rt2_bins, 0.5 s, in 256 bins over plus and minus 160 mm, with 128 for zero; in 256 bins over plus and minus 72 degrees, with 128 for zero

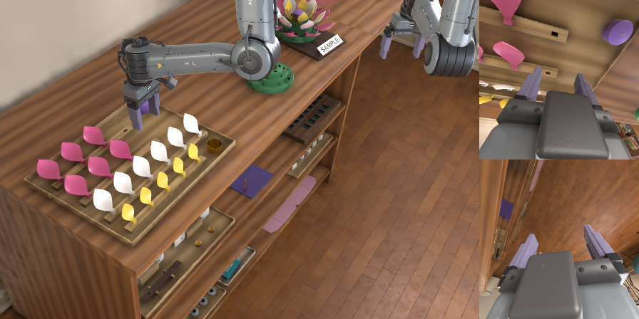R 273 -297 176, 0 0 -100, 0 -100 0, 94. L 133 463 79, -4 -6 -100, 79 -61 0, 67. Base. Camera -1084 437 1071, 71 -14 -69, -14 -99 6

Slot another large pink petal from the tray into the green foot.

0 128 128 128 128 128 128 0 75 179 124 126 129 124 73 128 128 128
